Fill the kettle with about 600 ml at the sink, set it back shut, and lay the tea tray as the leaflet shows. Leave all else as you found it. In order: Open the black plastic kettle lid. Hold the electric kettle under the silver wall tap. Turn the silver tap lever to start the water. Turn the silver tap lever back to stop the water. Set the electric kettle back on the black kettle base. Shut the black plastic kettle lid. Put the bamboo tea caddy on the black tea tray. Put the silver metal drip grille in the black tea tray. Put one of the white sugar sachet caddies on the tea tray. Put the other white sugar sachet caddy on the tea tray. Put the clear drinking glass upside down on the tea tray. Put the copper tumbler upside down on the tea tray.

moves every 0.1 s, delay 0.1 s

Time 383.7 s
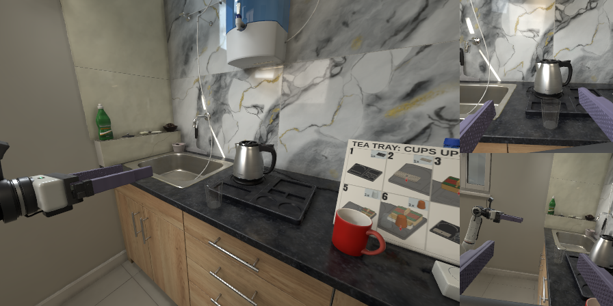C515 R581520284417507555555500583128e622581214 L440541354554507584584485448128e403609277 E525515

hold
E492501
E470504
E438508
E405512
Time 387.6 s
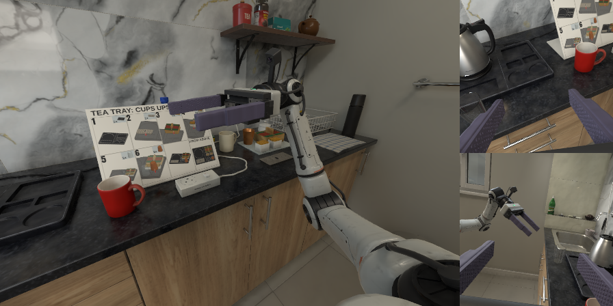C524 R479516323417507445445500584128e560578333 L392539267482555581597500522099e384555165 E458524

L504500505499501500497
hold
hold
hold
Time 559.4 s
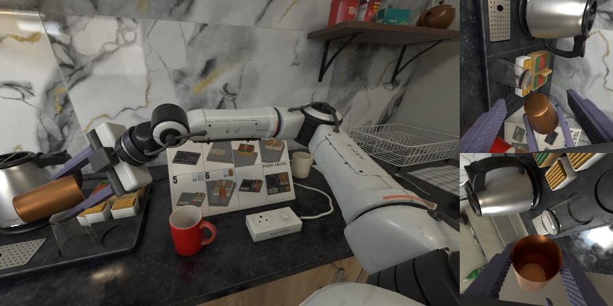C524 R414557319414551494548576456066e544527342 L404550299501551586459422547093e385541173 E454524

L502513527
L501513524500500499500
R500501500500500501500 L501512519e500501516
R500500500 L500506511
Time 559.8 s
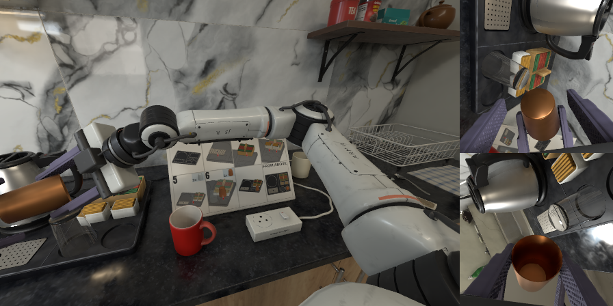C524 R412556318414550494547576456066e543526341 L404556310502550587453424545093e385542182 E454524

L500501503
hold
L500500499500500500460
L500500500500500500460
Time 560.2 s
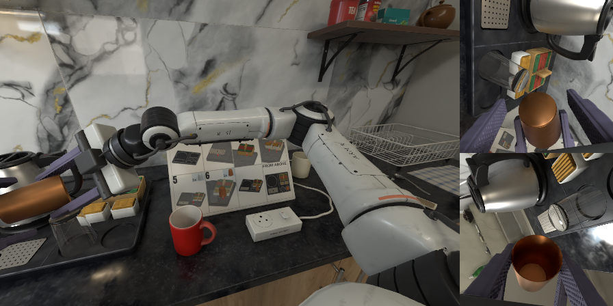C524 R412556318413549494547577456066e543526342 L404557312502550587453424545093e385542183 E454524

L500500500500500500460
L500500500500500500460
L500500500500500500460
L501500500500500500460
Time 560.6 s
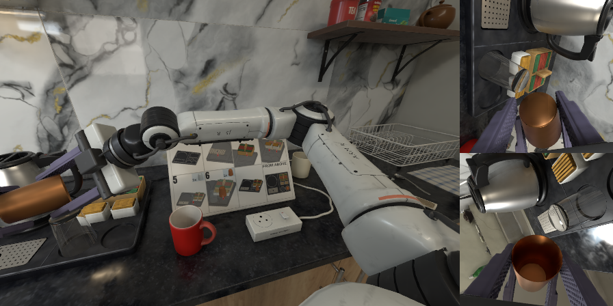C524 R412556318413550494547576456066e543526342 L404557312502549587453424545054e385542183 E454524

L501500500500500500490
L501500500500500500490
L500500500500500500490
hold
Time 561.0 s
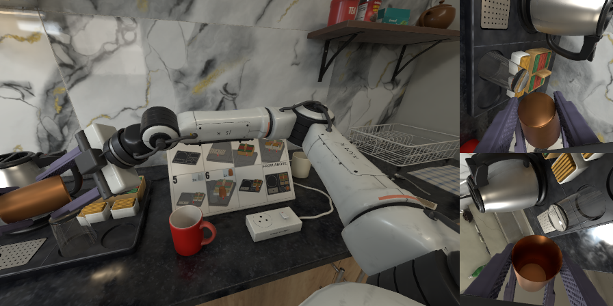C524 R412556318413550494547576456066e543526342 L404557312502549587453424545054e385542183 E454524

hold
hold
R500500500500501500530
hold
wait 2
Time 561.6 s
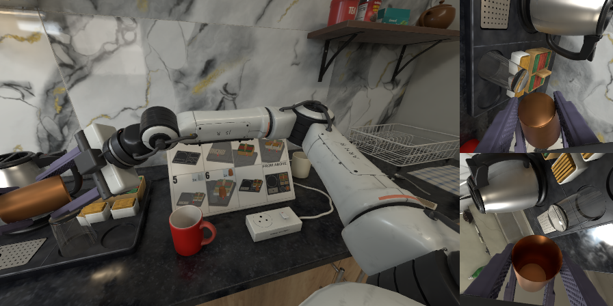C524 R412556318413550494547577456079e543526342 L404557312502550587453424545054e385542183 E454524

hold
hold
R506499503
R516495508
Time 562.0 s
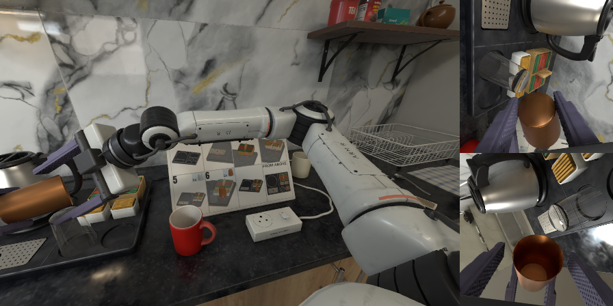C524 R412556318413550494547576456096e544526342 L404557312502550587453424545054e385542183 E454524

R526491513
R532490516501499500500
R532490516505497499500 L501500500500501502500
R529492513510494499500 L504501500499503505500
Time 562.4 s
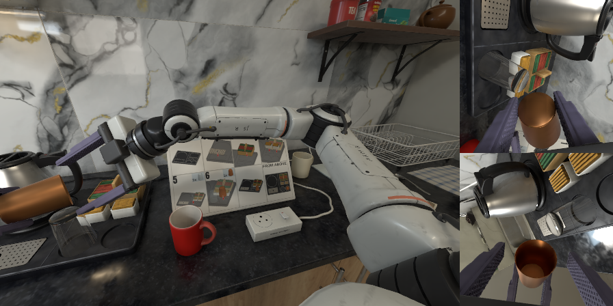C524 R424553325413550495547577457096e557528341 L404557312502549587454423545054e385542183 E454524

R523494510514492498500 L506502500498505509500
R518497508516492497500 L508502500498507513500
R515497507516492498500 L509503501497508514500
R515497506516491498500e512498497 L509504501497508514500
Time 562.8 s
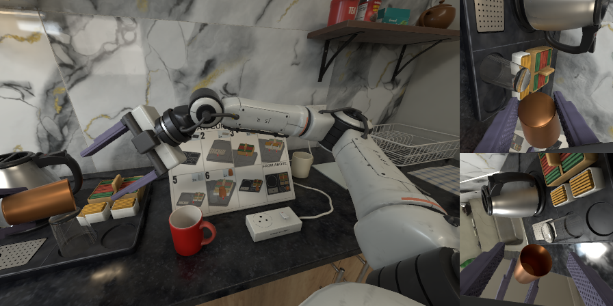C524 R433550329415553496553583480096e564530340 L407558312502552585471419550054e385540185 E454524

R515497507516491498500 L509503501497509515500
R515497507516492498500 L509503500497509515500
R515497507516492498497 L510503501496508515500
R515497507517492498497 L510502501497508515500
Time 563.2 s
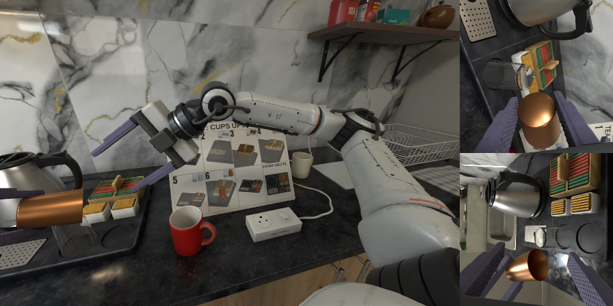C524 R440549332417556499556583508096e569530339 L411560312500557582496418557054e386537189 E454524

R515497506517491498500 L509503501497509515500
R515497506516491498500 L509503500497509515500
R515497507516492498500 L509503500497508515500
R515497507516492497500 L509503501497509514500
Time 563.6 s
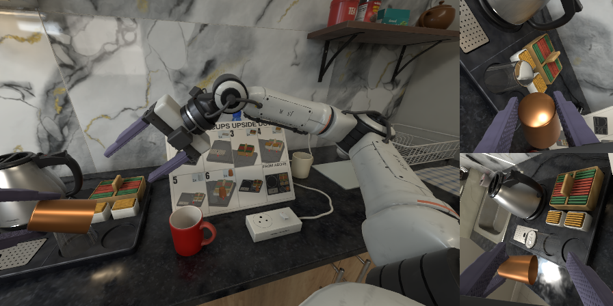C524 R447548335419558502555575536093e574531338 L415561313497560580523423559054e387534192 E454524

R515496507516492497500 L509502501496509514500e504488509
R515496507516492498500 L509502501496508515500
R515497507516491498500 L509502501497508515500
R515497507516491498500 L508503501497509515500
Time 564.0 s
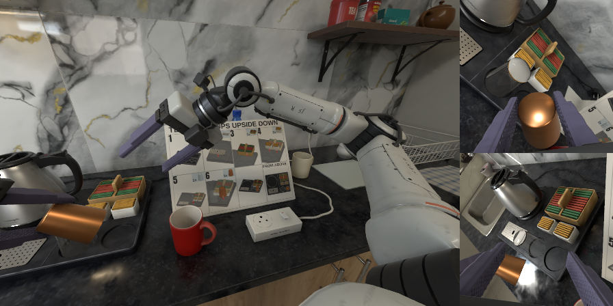C524 R454546338420560507551561560093e578533336 L419562313493564577548435559054e389530197 E454524

R514496507516492498500 L508502501497509515500
R515496507516492498500 L509503501497509515500
R515496507516492498500 L509503501497509515500
R515496507516492498500 L509502501497508515500
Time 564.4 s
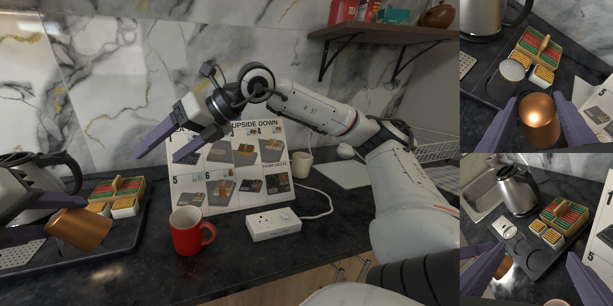C524 R460544341421560511544542579093e583535334 L423564314488565575569451553054e391526201 E454524

R515496507516492498500 L509502500496508514500
R514496507516491498500 L509502501496509515500
R514497507516491498500 L508502501497509515500e507488508
R514497506516492498500 L509502501497509515500
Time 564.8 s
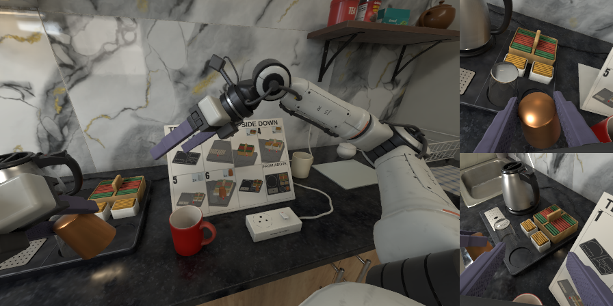C524 R467543344421559516532516593093e588538331 L427565314482566573586474544054e394522205 E454524

R513496505514493498500 L509501501497508514500
R509497505510495498500 L508502501497508514500
R505499503506497499500 L507502501497507512500
L505501501498505509500
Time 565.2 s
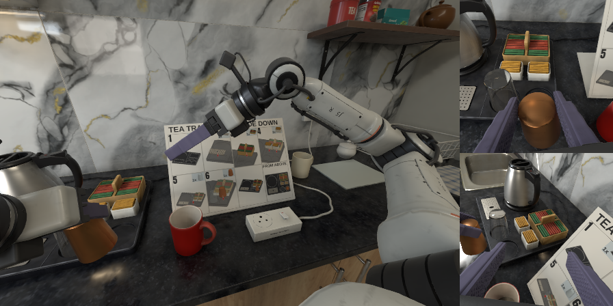C524 R471541346421557519524501597093e591539330 L431565315478565573594493535054e397518209 E454524

L503500501499503506500
L501500500
hold
hold
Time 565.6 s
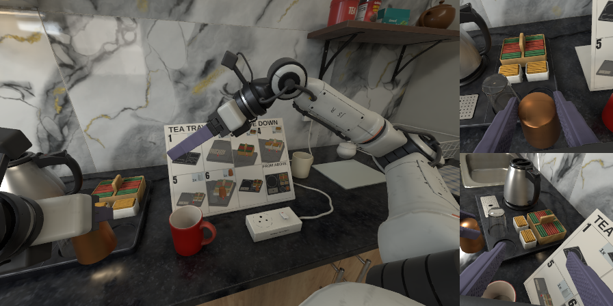C524 R472541346420557520524500597093e591539330 L432566315476564573595501531054e398517210 E454524

L497502510
L494504520
L492506527
L491506529500501500500e506505515
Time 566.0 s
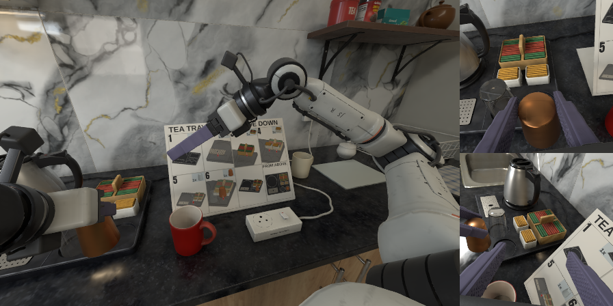C524 R472541346420557520524500597093e591539330 L429567322476565572595500531054e399519215 E454524

L491507530
L491507530
L493511525
L494516517
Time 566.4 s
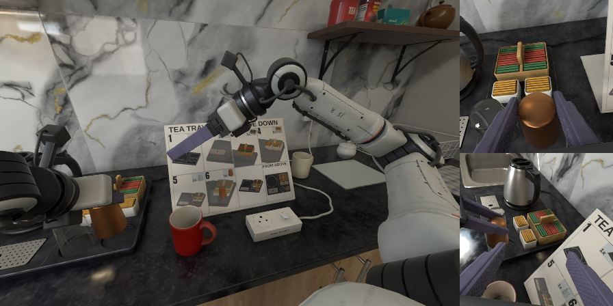C524 R472541346420557520524500597093e591539330 L426571335476565572595501531054e402523222 E454524

L497519509
L499519503
L500516500
L500513499
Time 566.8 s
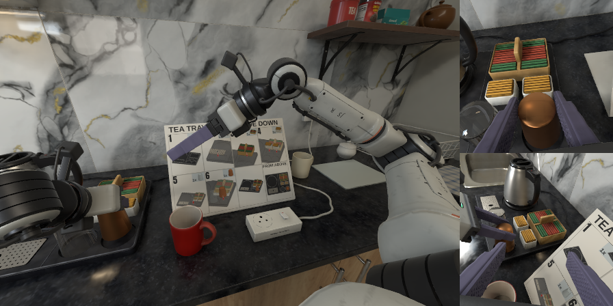C524 R472541346420557520524500597093e591539330 L425579337476564573595501531054e402527224 E454524

L500511499500500499500
L500509500500500499514
L500505500
L501502500
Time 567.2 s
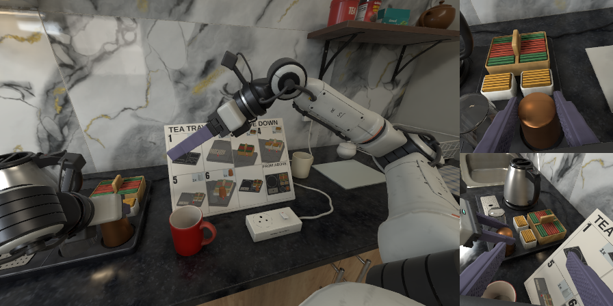C524 R472541346420557520524500597093e591539330 L425583337477565573595500531054e401530225 E454524

hold
hold
hold
hold
hold
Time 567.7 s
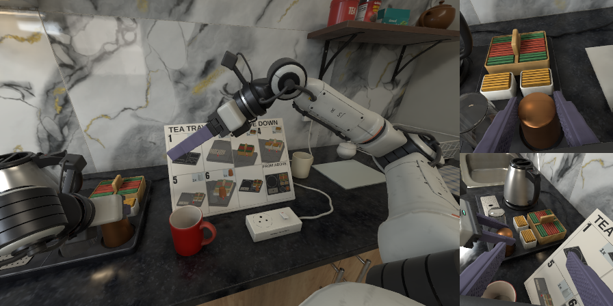C524 R472541346420557520524500597093e591539330 L425583337477565573595500531068e401530225 E454524

hold
hold
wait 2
L501490497e501490497
L502480493
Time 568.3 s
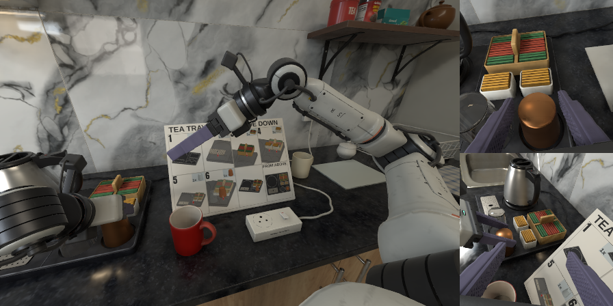C524 R472541346420557520524500597093e591539330 L425582337477565573595500531068e402528224 E454524

L503473489
L504471486
L505469483
L507468480500500500511
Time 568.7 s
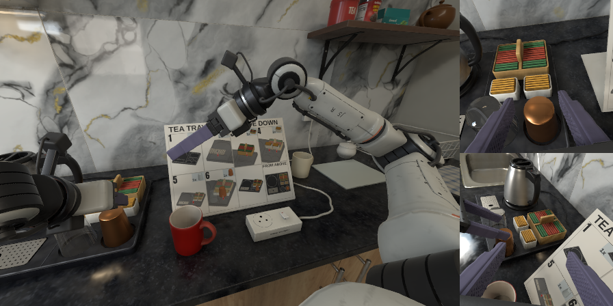C524 R472541346420557520524500597093e591539330 L427569331477565573595500530068e401521219 E454524

L508468474
L510469469500500500522e498478478
L511470466
L511473466499500500519
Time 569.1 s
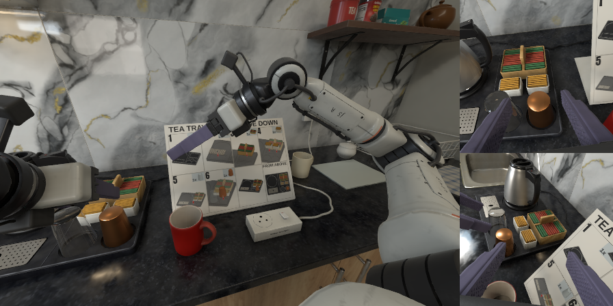C524 R472541346420557520524500597093e591539330 L432554316477564573595500530095e399513210 E454524

L509479473
L506485481
L503493491
L501498497
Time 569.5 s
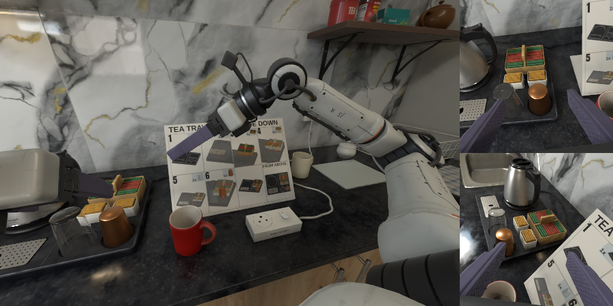C524 R472541346420557520524500597093e591539330 L434548309477565573595500530095e399509204 E454524

hold
hold
hold
hold
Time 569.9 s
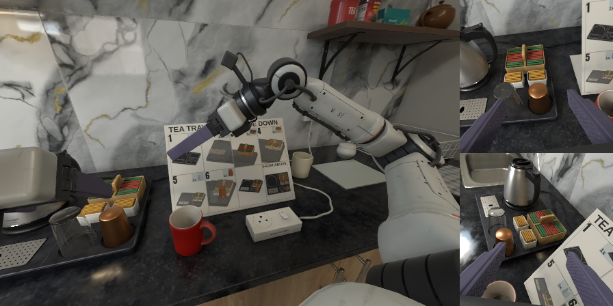C524 R472541346420557520524500597093e591539330 L434548309477565573595500530095e399509204 E454524

hold
hold
hold
hold
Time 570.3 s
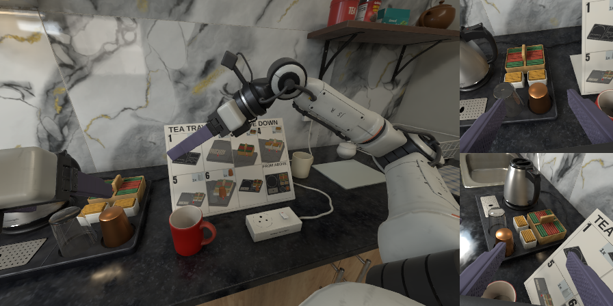C524 R472541346420557520524500597093e591539330 L434548309477565573595500530095e399509204 E454524

done
